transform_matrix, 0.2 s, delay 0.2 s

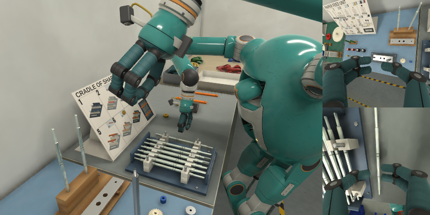R 393 -40 56, 10 14 -98, -52 -83 -17, 21, tips 0 -21 129, 12 17 131, -12 17 130. L 615 410 411, 51 10 -86, -43 -83 -35, 19, tips 0 18 129, 12 -17 131, -12 -17 130. Base. Camera 611 735 554, -14 -89 -43, -99 15 1
right matrix: 0.846 -0.524 0.099 0.393 -0.533 -0.834 0.143 -0.040 0.008 -0.174 -0.985 0.056; gripper: 0.021; thumb: 0.000 -0.021 0.129; index: 0.012 0.017 0.131; middle: -0.012 0.017 0.130
left matrix: 0.749 -0.428 0.507 0.615 -0.542 -0.835 0.096 0.410 0.382 -0.347 -0.857 0.411; gripper: 0.019; thumb: 0.000 0.018 0.129; index: 0.012 -0.017 0.131; middle: -0.012 -0.017 0.130
base: 0.000 0.000 0.000

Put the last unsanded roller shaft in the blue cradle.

right matrix: 0.846 -0.524 0.099 0.392 -0.533 -0.834 0.143 -0.041 0.008 -0.173 -0.985 0.020; gripper: 0.020; thumb: 0.000 -0.019 0.130; index: 0.012 0.018 0.131; middle: -0.012 0.018 0.130
left thumb: 0.000 0.019 0.129; index: 0.012 -0.018 0.131
